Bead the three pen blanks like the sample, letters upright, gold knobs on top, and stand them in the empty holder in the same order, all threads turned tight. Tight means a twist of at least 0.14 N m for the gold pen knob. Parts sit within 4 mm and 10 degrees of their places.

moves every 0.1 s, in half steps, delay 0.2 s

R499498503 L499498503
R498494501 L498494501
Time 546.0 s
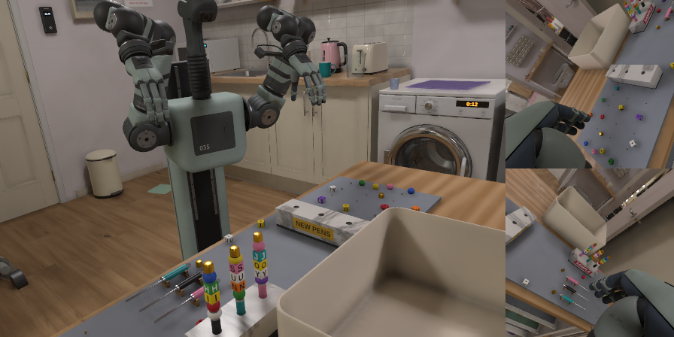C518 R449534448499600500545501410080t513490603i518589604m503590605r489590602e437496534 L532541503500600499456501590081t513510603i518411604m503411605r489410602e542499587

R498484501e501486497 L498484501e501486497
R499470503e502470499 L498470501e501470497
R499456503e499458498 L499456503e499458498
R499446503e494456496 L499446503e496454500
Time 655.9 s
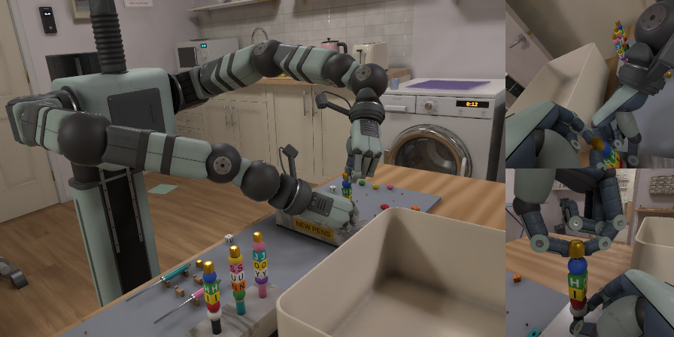C518 R539586419546567558578500438001t512528604i514548605m506537555r492536548e428534409 L540566418474597500502500600002t513473590i516454592m505464556r492466551e510514501

Rm500500502r500499502 Lt500510501i498489500m500500503r500500502
Lt500512500i498489500m500500504r500500503
Lt500507500m500500504r500500504
Lt500501499i499496500m500500503
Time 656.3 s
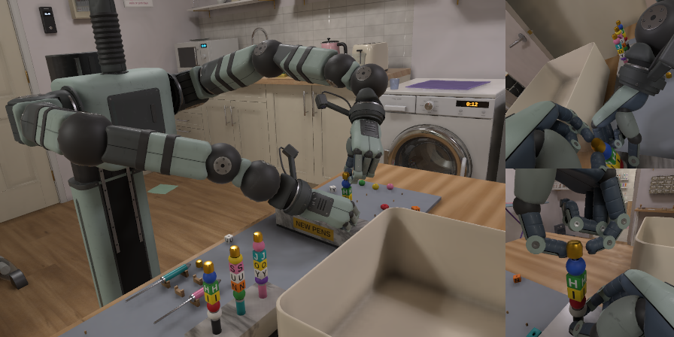C518 R539586419546567558578500438002t512528605i513548605m506537555r492535549e428534409 L540566418474597500502500600009t514478591i515448591m505464557r492466551e510514501

Lt500496500
Lm500500502
L495498504
L495496504500488500500
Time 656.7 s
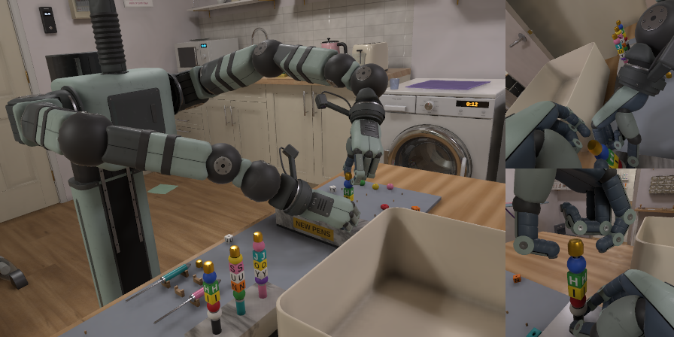C518 R539586419546567558578500438002t512528604i513549605m506537556r492535550e428534409 L540566418474597500502500600019t514484590i514440591m505464561r492466555e510514501

L497494504500470500500
L498494505500444500500
L498496505502418499500
L498496505502404499500e492456524
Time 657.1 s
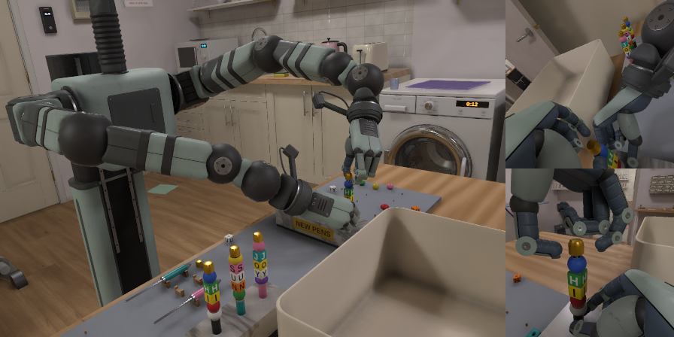C518 R539586419546567558578500438002t512528604i513549605m506537556r492535550e428534409 L540566418474596498492500600017t514481591i514440591m505464563r492466555e511510504

L497496504501398497500
L498498505501398497500
L497498504501398497500
L496500502502396499500
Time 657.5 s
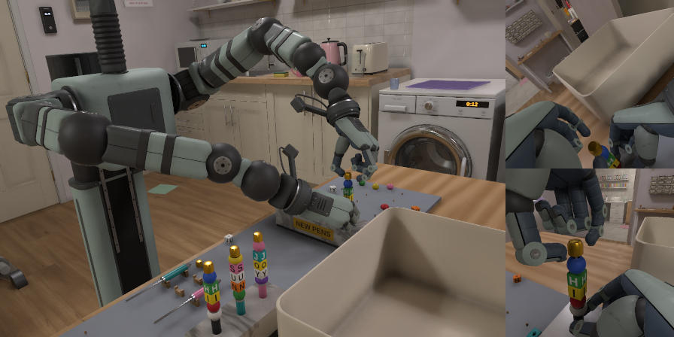C518 R539586419546567558578500438002t512528604i513549605m506537556r492535550e428534409 L540566419480596482432499573017t514481591i514440591m505464563r492466555e509500510

L496500502502398499500
L495504503501410497500t500498500i500503500
L495506503501430497500t500499500i500502500
L495504503500454500500t500496499i501505499m500500498r500500499
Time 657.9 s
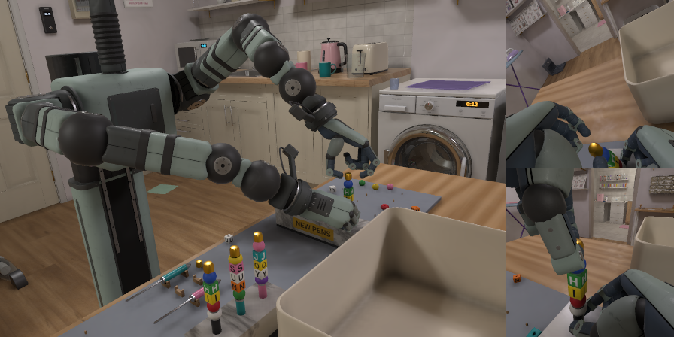C518 R539586419546567558578500438002t512528604i513549605m506537556r492535550e428534409 L541566419497597474400499507017t514481591i514440591m505464563r492466555e497499495

L494500501t500499500i500501500m500499500r500500501
Lt500499499i500502499r500501500
Lt501495499i501505499m500500498r500500498
Lt500501500i500500501m500500501r501500500
